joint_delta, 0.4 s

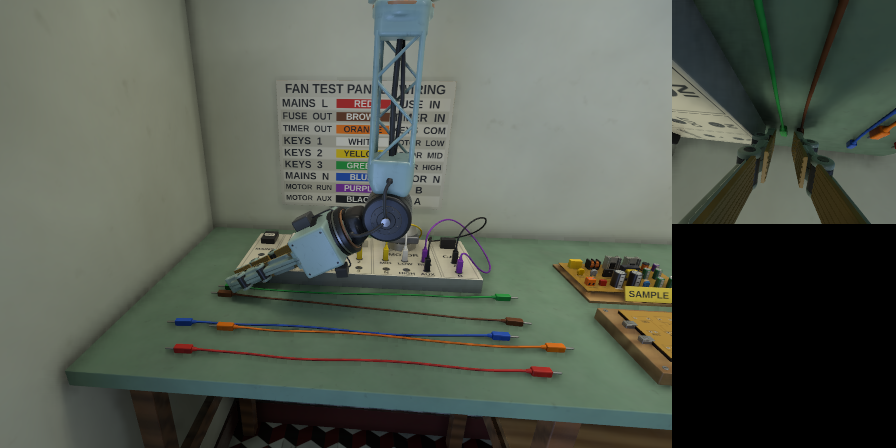R joints 65 68 111 122 59 1, 609 -647 34, 86 -11 -50, 13 99 0, 28. Torso joints 241. Base. Camera 361 2 416, 8 -93 -36, -100 -8 1

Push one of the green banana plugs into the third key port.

R484502489514495508502 B500500500
